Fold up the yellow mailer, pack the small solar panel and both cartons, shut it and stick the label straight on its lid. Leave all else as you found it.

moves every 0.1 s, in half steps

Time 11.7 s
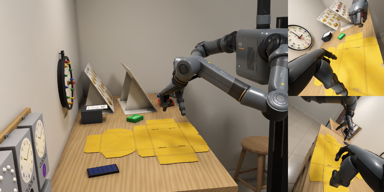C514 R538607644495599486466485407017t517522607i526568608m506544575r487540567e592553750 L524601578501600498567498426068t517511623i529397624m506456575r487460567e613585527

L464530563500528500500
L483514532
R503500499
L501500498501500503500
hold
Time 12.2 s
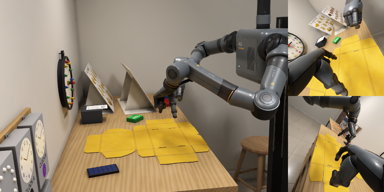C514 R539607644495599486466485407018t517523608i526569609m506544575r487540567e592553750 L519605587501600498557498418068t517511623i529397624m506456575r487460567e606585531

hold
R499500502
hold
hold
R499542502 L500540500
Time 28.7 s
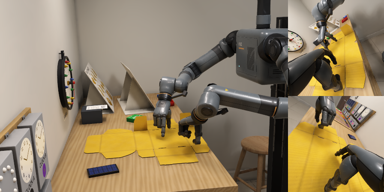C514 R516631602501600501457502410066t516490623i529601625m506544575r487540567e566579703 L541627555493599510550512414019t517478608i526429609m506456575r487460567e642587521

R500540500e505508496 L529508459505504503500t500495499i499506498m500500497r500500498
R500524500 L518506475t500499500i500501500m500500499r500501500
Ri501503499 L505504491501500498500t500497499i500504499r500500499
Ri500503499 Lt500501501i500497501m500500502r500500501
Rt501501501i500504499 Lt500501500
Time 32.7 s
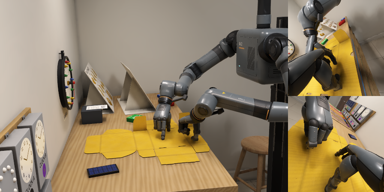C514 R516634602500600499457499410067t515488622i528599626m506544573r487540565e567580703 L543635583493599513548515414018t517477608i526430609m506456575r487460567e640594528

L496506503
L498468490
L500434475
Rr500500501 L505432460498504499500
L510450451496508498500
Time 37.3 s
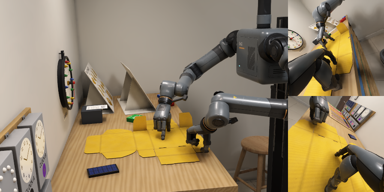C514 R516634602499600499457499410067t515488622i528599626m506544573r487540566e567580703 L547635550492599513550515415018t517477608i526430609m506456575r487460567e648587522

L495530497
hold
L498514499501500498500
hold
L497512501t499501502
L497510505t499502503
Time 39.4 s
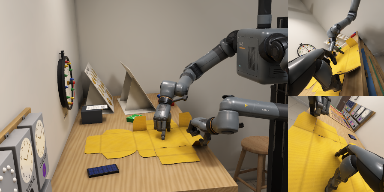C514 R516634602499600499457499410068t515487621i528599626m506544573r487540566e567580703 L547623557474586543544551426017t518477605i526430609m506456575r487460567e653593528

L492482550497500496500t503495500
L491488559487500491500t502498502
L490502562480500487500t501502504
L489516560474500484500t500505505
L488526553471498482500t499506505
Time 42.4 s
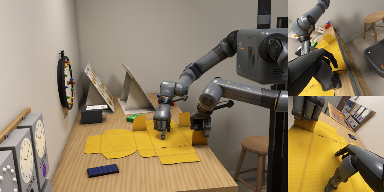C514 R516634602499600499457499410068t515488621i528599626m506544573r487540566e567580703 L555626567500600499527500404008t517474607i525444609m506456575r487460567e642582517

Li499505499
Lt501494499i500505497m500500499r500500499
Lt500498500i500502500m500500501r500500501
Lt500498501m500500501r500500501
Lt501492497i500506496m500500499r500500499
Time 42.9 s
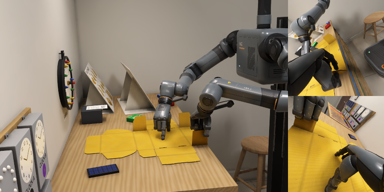C514 R516634602499600499457499410068t515488621i528599626m506544573r487540566e567580703 L555626567499600499527500404003t517472608i524450609m506456575r487460567e642582517

Lt502483493i499514489m500500497r500500497
Lt503478488i499517485
Li499514489m500500497r500500497
Lt504476487i499518486m500500497r500500497
Lt504476488m500500497r500500497
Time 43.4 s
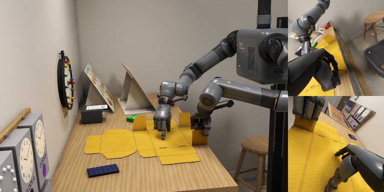C514 R516634602499600499457499410068t515488622i528600626m506544573r487540566e567580703 L555626568499600500527500404000t517468607i524453606m506456571r487459562e642582517

Lm500500497r500500497
Lm500500497r500500497
L493504496
R501534503 L477494497t504477486i498519484m500500497r500499498
L456482497500498500500
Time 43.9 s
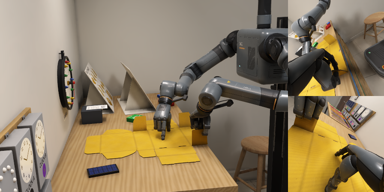C514 R516634602499600499457499410067t515488622i528600625m506544573r487540566e567580702 L554624568499600500527500404000t517468608i524454607m506456567r487459558e641582517

R501536503 L443484497m500500497r500499498
L438488497
L434498497
R505536507 L432508496
L432518496t506478487i499519481m500499499r500499500
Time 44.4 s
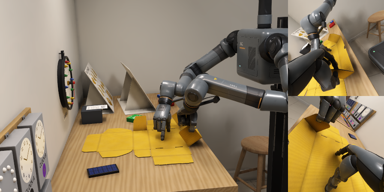C514 R516634601499600500456500410067t515490622i529604624m506544573r487540566e566580701 L539621567499600500528500404000t515467607i524454607m506456564r487458556e627582519

L435530495
L441538496
L450542496
L470534497
R505534507 L488520498
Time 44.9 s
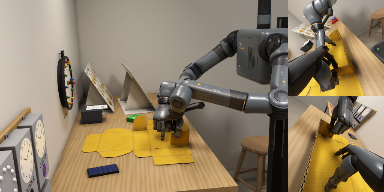C514 R515634601500600500456500410067t516490622i529604624m506544573r487540566e566580702 L526626567500600500527500404000t514467607i524454607m506455563r486457556e616583524

hold
hold
R503532506 L501506498t507483492i499515487
R503528506 L504504497t502494498i499506496
L504502497t500501500i500499500
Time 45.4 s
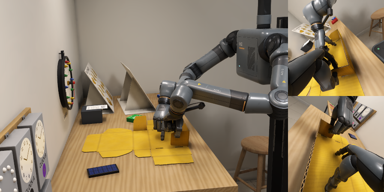C514 R516634601500600500456500410067t516490622i529604624m506544573r487540566e566580702 L527626567499600500528500404000t513467607i524454607m506455563r486457556e616583524

L504496497t500501500
L500466496t500502500i500498501
R505528507 L490438493t500503500i500498501
L465456481504496500500t501506500i501493501m500501502r500501502
L436492466508490502500t502509502i501484501m500501506r500501505
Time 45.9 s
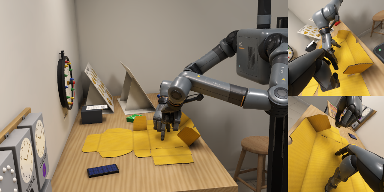C514 R516634601500600500456500410067t516490622i529604624m506544573r487540566e566580702 L523617564499600502530502405005t514473607i524448608m506455564r487458558e614580522

L421518453510488503500t503511501i502480501m500502507r500501505
L414528450510488503500t502507501m500501507r500501505
L411532450509488505500t502501499m500500506r500501505
L411534450509488505500t501497499r500501504
L418532454507488504500t501496500r500501503
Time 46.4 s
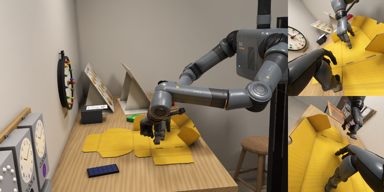C514 R516634601500600500456500410067t516490622i529604624m506544573r487540566e567580702 L499624550495599511540512409019t517479607i526430609m506456574r487459566e597577531

L427528459505488503500m500500501
L444522468505492503500
L472512485501496503500
hold
hold
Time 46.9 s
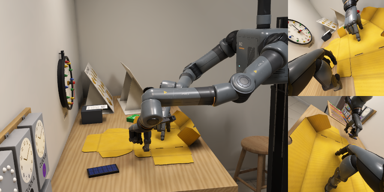C514 R516634601500600501457500410067t516490622i529604624m506544573r487540566e566580702 L490627545493599513545515412017t517477608i526430609m506456575r487460567e585570539

hold
R503530506 L496526500
R505532507 L497546501
L496550503
L495546504
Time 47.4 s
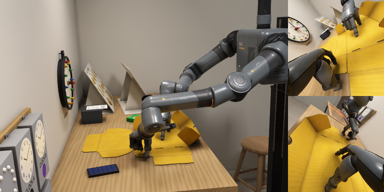C514 R516634601500600500456500410067t516490622i529604624m506544573r487540566e567580702 L490635546493599513545515412017t517477608i526430609m506456575r487460567e582570542

L496528512
L497512519
L497508514
L497506510503500499500
R503532506 L498498508508500502500
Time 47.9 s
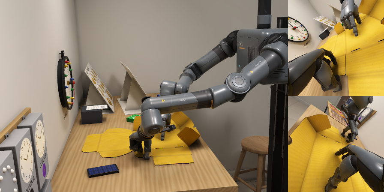C514 R516634601500600500456500410068t516490622i529604624m506544573r487540566e566580702 L490636548493599513544515412019t516479608i526430609m506456575r487460567e582571544

L498488508515500506500
R504532509 L496480507524500510500t503497499
L496474507528500515500t504495498
L497472510530500516500
L497474514531500514500t504494498
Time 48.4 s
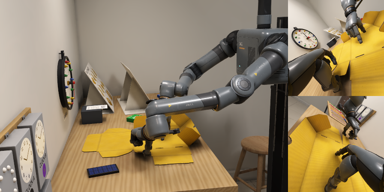C514 R516634601500600500457500410068t516489622i529603625m506544573r487540566e567580702 L490629549481592535541539418020t516480608i526430609m506456575r487460567e584572541

L497476519527500510500t504494498
L497476523519500508500t504494498
R503532506 L496478529513500505500
L496478537t503495500
L494482549497500496500
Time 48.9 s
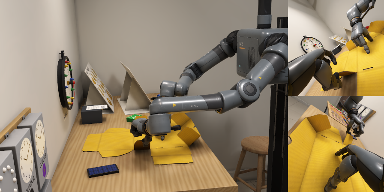C514 R516634601499600500456500410068t516488622i529603625m506544573r487540566e567580702 L490621556477586545539551423013t519473604i526430609m506456575r487460567e588576539

L494490558486500492500t502499503
R504532505 L494504562477500488500e514514494
L494520562473500483500t499504505
R502532505 L493532555473500483500t498506504
L493532548472500485500t498505502
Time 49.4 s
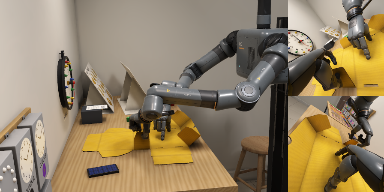C514 R516634601500600500456500410068t517489622i529603625m506544573r487540566e567580702 L489623571489597523543526414016t519476608i526430609m506456575r487460567e590579540

L495538545476500490500
R503532506 L495544540483500493500t499502500
L496554534
L497554528
L497536519
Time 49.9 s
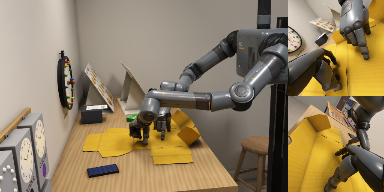C514 R516634601500600500456500410068t516489622i529603625m506544573r487540566e567580702 L489634580492599513544515412018t517478608i526430609m506456575r487460567e588581546

L495508504t499500500
L497472489501500498500
L496434473
L494432456493504501500
L491454448486510501500t501499500
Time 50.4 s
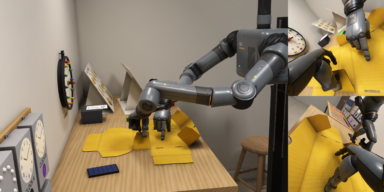C514 R516634601499600500456500410068t516488622i529603625m506544573r487540566e567580702 L489622573493599509542511410018t517478608i526430609m506456575r487460567e588577542

L485480451479516500500
L480500460473520499500
L479506464470522502500
L479508466471520503500t500497500i500503500
L484522478478514502500t500495500i500505500
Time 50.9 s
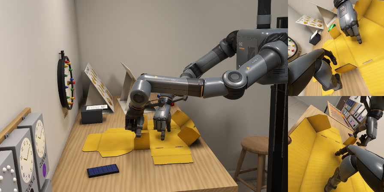C514 R516634601500600500456500410068t516488622i529603625m506544573r487540566e567580702 L484622562490599486525489404015t517476608i526432609m506456575r487460567e580568544

L491534491488510501500
L493526496494504499500t500500499i500501499
L494512499t501495497i500506497m500500498r500500498
L496506500500500500500t500499500i500501500m500500501r500499500
Lt500498499i500504499m500500499r500500499
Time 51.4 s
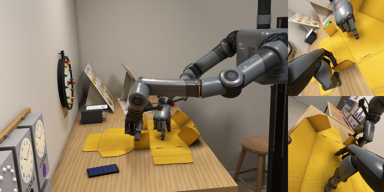C514 R516634601500600500456500410068t516488622i529603625m506544573r487540566e567580702 L484626561490598482522485404007t518471607i525437608m506456574r487460566e578567548

Lt499501501i500500501m500500501r500500501
Lt500497501i500503501
Lt500497501i500503501
Lt500496501i500504501
Lt500497500i500504500
Lt500497500i500505500
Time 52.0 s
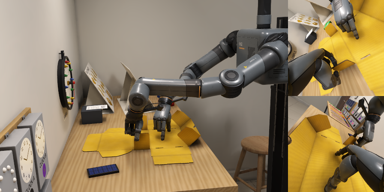C514 R516634601500600500456500410068t516488622i529603625m506544573r487540566e567580702 L484626561489598482522485404001t518467608i525442609m506456575r487460567e578567547

Lt500497500i500505500
Lt500496500i500505500
Lt500496500i500504500
Lt501495497i500505497m500500499r500500499
Lt502486491i499513490m500500497r500500497
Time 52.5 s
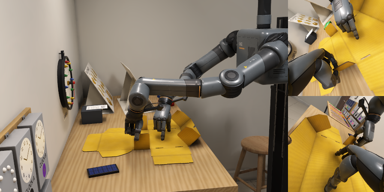C514 R516634601500600500456500410068t516488622i529603625m506544573r487540566e567580702 L484626562489598482522485404000t518464608i524447609m506456574r487460566e578567547

Lt504478485i499520483
L497502496m500500497r500500497
Lt504478486i498521483m500500497r500500497
Lm500500497r500500497
Lm500500497r500500497
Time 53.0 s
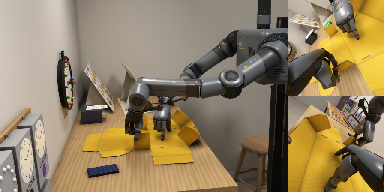C514 R516634601500600500456500410068t516489622i529603625m506544573r487540566e567580702 L484626562489598483522486404000t517462607i524447609m506456569r487460561e578567547

Lm500500497r500500497
hold
L499500493m500500497r500499498
R503534506 L516490499498500504500
L537480504497502505500
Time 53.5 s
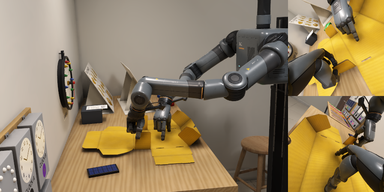C514 R516634601500600500457500410068t516488622i529603625m506544573r487540566e567580702 L487624563487598483522486404000t517461607i524447609m506456565r487459558e581569544

L552482500497502505500t504480487i498522482m500499498r500499499
L558488501499500506500e563524441
L562500503500500504500
R493536512 L563512504500502504500
L562526506499502502500
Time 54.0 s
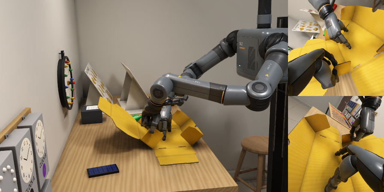C514 R517634601500600500459499409069t515488622i529602625m506544573r487540566e566580702 L502620563479596482524488404000t516461606i524447610m506455563r487458557e598576530

L562538506499504502500
L556550505
R493536512 L546556504499504497500
L524544506
Li498520483r500499500
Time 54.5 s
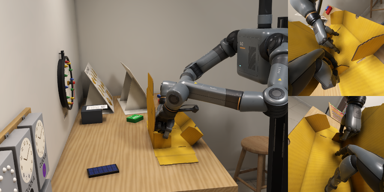C514 R517634601500600500458500409069t515488622i529603625m506544573r487540566e567580702 L513626564476596483524489404000t517463606i524448609m506455563r487458557e611581524

hold
hold
R493490512 L498518504497502496500
R493446512
R494410503
R499398502t500499500i500502499m500500502r500500501
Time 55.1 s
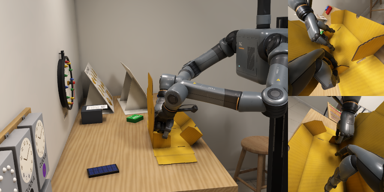C514 R516623603501600501457501410065t517490623i529601625m506544573r487540566e565576704 L513626565477596483524489404000t517463606i524449608m506455563r486457557e611581524

R507408508504496500500 L503516499
R513428523508490498500
R525456547514482496500
R537478567518474496500
R545490573521470495500
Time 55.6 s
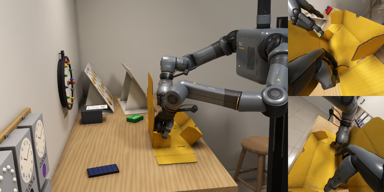C514 R523606612501599510469510405066t517489623i528599626m506544575r487540567e562567712 L513626564476596483523489403000t517463606i524448608m506455563r486457557e611581524

R547492574521468495500
R547492574521468495500
R546492576521470495500
R546492576521470495500
R542492570521470495500
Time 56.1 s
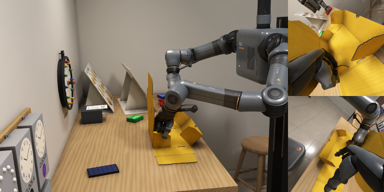C514 R536602634498596529498529404066t517489623i528599626m506544575r487540567e566559725 L513626564476596483523489403000t517463606i524448608m506455563r486457557e611581524

R525496543514482496500
hold
hold
R498502499
hold
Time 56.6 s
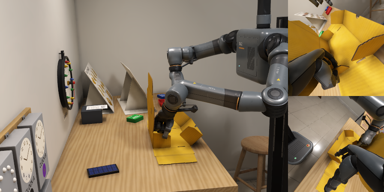C514 R539602639497594534506534406066t517489623i528599626m506544575r487540567e568557728 L513626564476596483523489403000t517463606i524448608m506455563r486457557e611581524

R498502499t517509502i501511496m500500505r500500501
Rt548538497i502522490m500511531r500499515
Rt558567479i504535479m500554549r499526546
Rt536585460i504533476m500597526r494576545
Rt495578455i503525478m500594491r492596515
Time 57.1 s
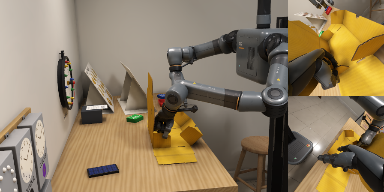C514 R539602639497594534506534406044t581554603i532630610m506598627r485568615e567557728 L513626564476596483523489403000t517463606i524448608m506455563r486457557e611581524

Rt478549471i501512488r493576482
Rt486517491i500504496m500513490r497530484
Rt494504499i499494505m500496503r499506494
Rt500499501i497472513m500478513r501489507
Rt501497502i495452509m500456512r503468512
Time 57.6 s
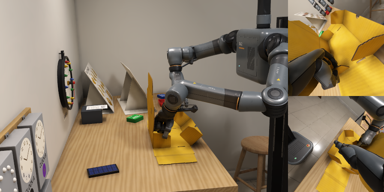C514 R539602639497594534506534406018t564600576i532629609m506640612r479636604e567557728 L513626564476596483523489403000t517463606i524448608m506455563r486457557e611581524

Rt501498503i496453497m500448501r505452506
Rt502497502m500461492r504456496
Rt502498501r502475494
Rt502498501i500497498
Rr500496498
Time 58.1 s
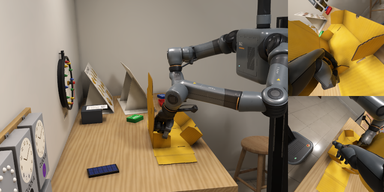C514 R539602639497594534506534406000t567596579i527582605m506585611r484581608e567557728 L513626564476596483523489403000t517463606i524448608m506455563r486457557e611581524

R500506500t501499501
R506528501t500499500e504504505
R508548502501502498500
R491550500
R470540497
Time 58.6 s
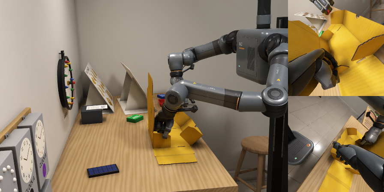C514 R540610640498594535505535406000t566595579i527581605m506585610r484579606e568560728 L513626564476596483523489403000t517463606i524448608m506455563r486457557e611581524

R451526494
R443522492m500501501
R443526492m500502502
R446530492
R449532493502500501500m500503502
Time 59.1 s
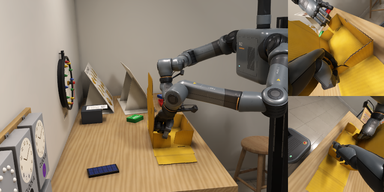C514 R526616638499594534505534406000t566595579i527581605m506584610r484579606e565562721 L513626564476596483523489403000t517463606i524448608m506455563r486457557e611581524

R454532494
R468534497
R482534500m500500499
R491532504m500499499
Ri500503502
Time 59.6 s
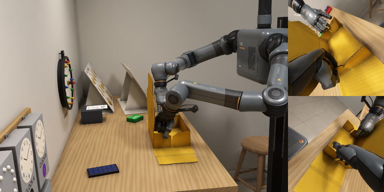C514 R519620636497595531506531405000t566595579i527578603m506585611r484576604e564564717 L513626564476596483523489403000t517463606i524448608m506455563r486457557e611581524

R494530508i500504503r500505502
Ri500505503
Rr500506503 Lt503483491i499516488
Ri500506504r499507503 L498516499t501494498i500506497
Ri501507504 Lt500501500i500499500
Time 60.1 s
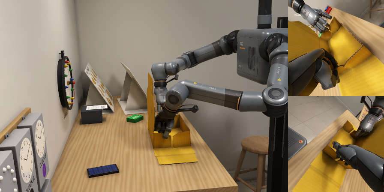C514 R519620636496595530506530405000t566595579i527578603m506585611r484576604e564564718 L513626564476596483523489403000t517463606i524448609m506455563r486457557e611581524

Rr499508503 L498514499t500501500
L496510500t500502500i500498500
Ri500505502 Lt500502500i500497500
Rr500506504 L494494499t501506500i501492500m500500502r500501501
L494462499t500511502i501486500m500500506r500501505
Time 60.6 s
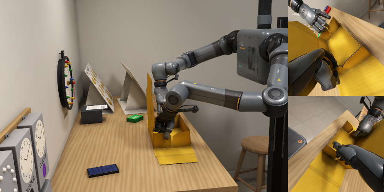C514 R519619635495595529506530405000t566595579i527582605m506585611r484579605e564564718 L514627564477596482523488403001t517467606i525444608m506455564r486457557e611581524

L496432495501500498500t500511501i501487501m500502507r500503507
Ri500503502r500506504 L501442478506498497500t500507501m500501507r500502507
Ri500502502 L504470454513498493500t501502500m500500505
L509506428518498487500m500499504r500500503
Ri500501501r499507503 L514532410521498486500
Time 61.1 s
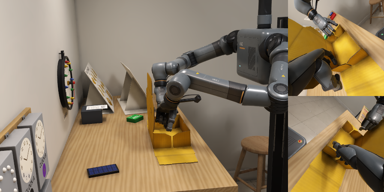C514 R519619635495595529505530405000t566595579i527583605m506585611r484578606e564564718 L516615555482598490524494403017t517477608i526431609m506456573r487460566e613576520

L518544403524498485500
Ri500501501 L516544402525498486500
L516546402524498485500
Ri500501501 L514542410522498484500
Ri500501501 L506528446515498490500
